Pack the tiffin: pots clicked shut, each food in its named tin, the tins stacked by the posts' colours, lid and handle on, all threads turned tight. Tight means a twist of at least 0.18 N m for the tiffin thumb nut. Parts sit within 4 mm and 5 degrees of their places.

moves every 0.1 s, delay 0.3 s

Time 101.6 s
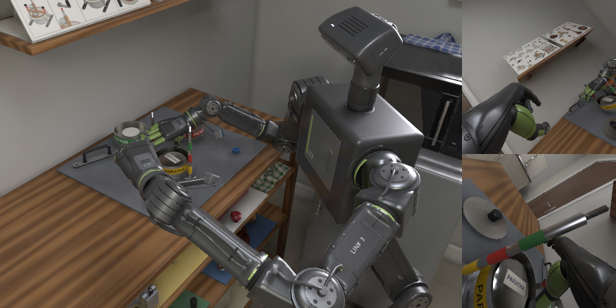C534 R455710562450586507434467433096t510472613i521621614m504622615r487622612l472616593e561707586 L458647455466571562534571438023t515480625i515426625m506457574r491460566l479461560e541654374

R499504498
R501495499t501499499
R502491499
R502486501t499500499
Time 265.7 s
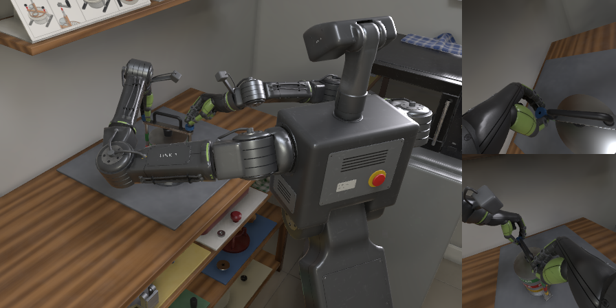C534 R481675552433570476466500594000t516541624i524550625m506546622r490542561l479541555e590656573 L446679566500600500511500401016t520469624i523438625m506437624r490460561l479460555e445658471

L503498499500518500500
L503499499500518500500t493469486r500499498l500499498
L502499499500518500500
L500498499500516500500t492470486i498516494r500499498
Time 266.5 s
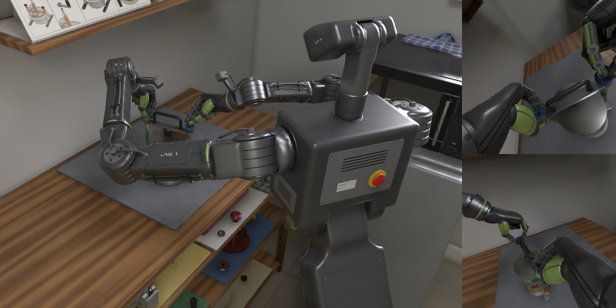C534 R481674552433570476466500594000t516541624i524550625m506546622r490542561l479541555e590656573 L446679566501600500466500406013t522467623i523440624m506437624r490458556l478459551e446659476

L500499500500507501500t489471486i497511495r500499500
L500499500500513501500
L499498500500510500500t487471486i497511496
L498498500500504500500
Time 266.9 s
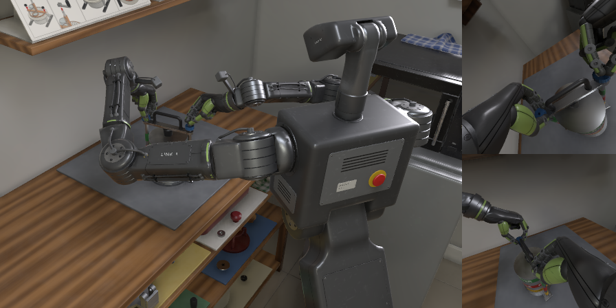C534 R481674552433570476466500594000t516541624i524550625m506547622r490542561l479541555e590656573 L446679566500600500462500407012t522467623i525442624m506437624r490458556l478458551e446659476

Lt489473487i499506498m499517492
hold
Lt496481492i499503499m500514494
Lt497493498i500501500m501505499
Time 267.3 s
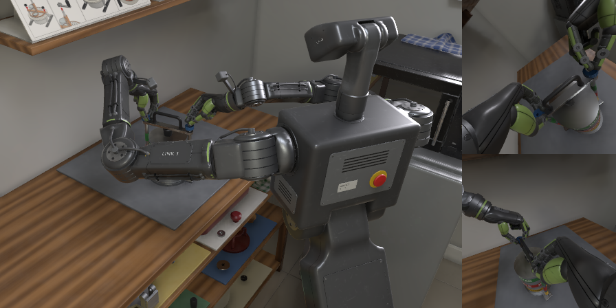C534 R481674552433570476466499594000t516541624i524550625m506547623r490542561l479541555e590656573 L447679565501600500453501412009t519465623i523446622m506436625r490457556l478458551e446659478

Lt500501500i500499500m500499500
Lt499503500i500497500m500497500
Lt498504500i500495500m500495500
Lt496508501i501489502m500494500r500501502l501502502
Lt494509501i500487502m500496500r500502506l500501503
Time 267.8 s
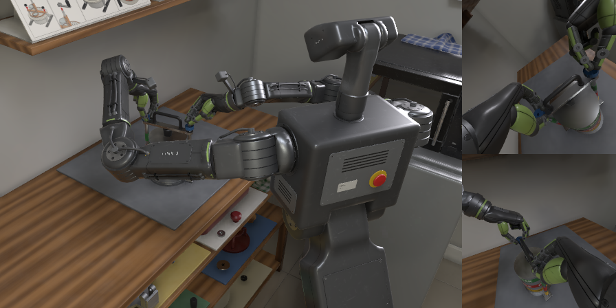C534 R481674552433570476466500594000t516541624i524550625m506547623r490542561l479541555e590656573 L447679565501600500453501412013t521467623i523444623m506434625r490457556l478458551e446659478

Lt493508501i500487502m500499500r500501505l501502506
Lt497503501i500495501m500501500r500501503
Li500500501r500500502l500500503
Lt501498500i500503500r500500502l500500502
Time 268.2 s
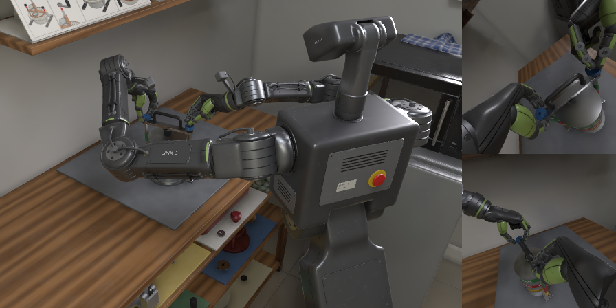C534 R481675552433570476466500594000t516541624i524550625m506546622r490542561l479541555e590656573 L446679566501600500453501412032t515477624i524430625m506429625r490459561l478460555e446659478

Lr500500502l500500502
Lr500500502
L501498500t500502500i500497500m500498500r500500502
R502502500 L501493500
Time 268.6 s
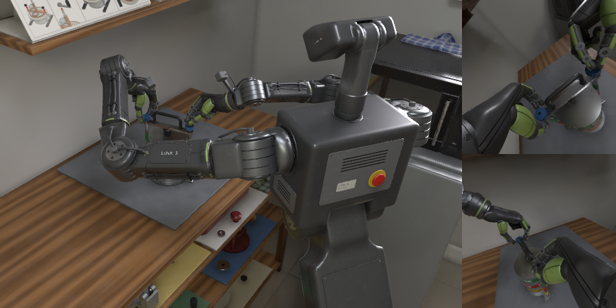C534 R481674552433570476466500594000t516541624i524550625m506546622r490542561l479541555e590656573 L446678566501600500454500411031t515476624i524431626m506430625r490459564l478460559e446659478

R502496500 L502487500501500500500t500499500i500501500m500501500r500501501
R502487500 L507481504507499497500i500502500r500501501
R504478499501500500500 L513476507514499494500
R517471495507497499500 L518472503517499492500
R532467494512494497500e516473510 L520469497517498491500e497501477
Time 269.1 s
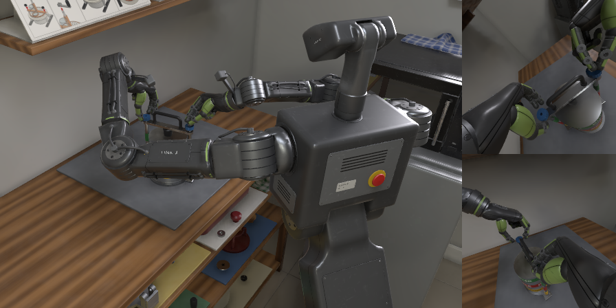C534 R481674552434571476466500594000t516541624i524550625m506548624r490542561l479541555e590655573 L446675566501600502454502411033t515477624i524429626m506429625r490460566l478460559e446658478

R540466498514493496500e526469513 L520468490517498492500
R541467503515493496500e529472512 L519468485517499492500
R540469509516493497500e533473510 L517470482517499492500
R537471513516493497500 L514472480517498492500
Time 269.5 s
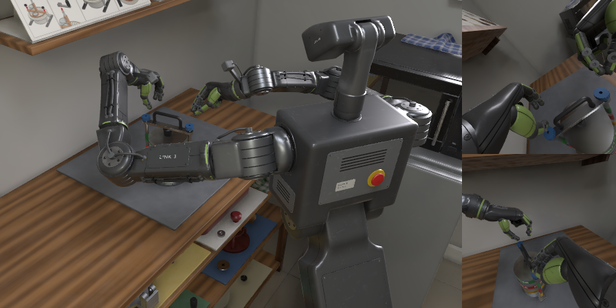C534 R490661551437575481461490591000t516541624i524550625m506548624r490542561l479541555e596644577 L454663568513596526458529414030t515476624i524430626m506431625r490460566l478460559e445659468

R531476515513494498500 L512477480514499493500
R524481514511495499500 L510481482512500494500e503482462
R520484514510495499500 L509483483511500495500e505468461
R518486514509496499500 L509489488508500496500e505475473
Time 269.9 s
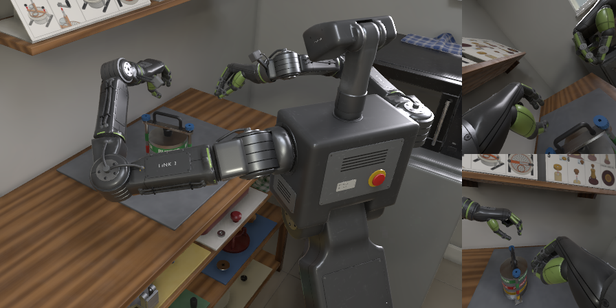C534 R508648557442581494450471581000t516541624i524550625m506548624r490542561l479541555e611634580 L461649560523583551466556425030t515476624i524430626m506431625r490460566l478460559e445656451

R516489514508496499500 L509499493505500497500e504503488
R513491515507496500500 L504506493504500498500e504527495
R512491515507497500500 L501506492503500498500
R513491516508497500500 L501506492503500498500
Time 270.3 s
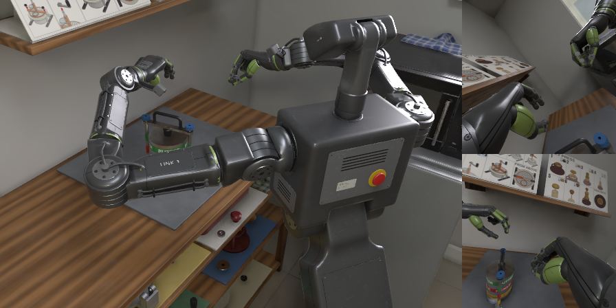C534 R515642563444583501444461573000t516541624i524550625m506548624r490542561l479541555e622632581 L464645555528574562470567433030t515476624i524430626m506431625r490460566l478460559e446648439

R517488523511495501500 L502502494
R521489532515493501500
R522491539516493501500
R519496542516493502500e534508494
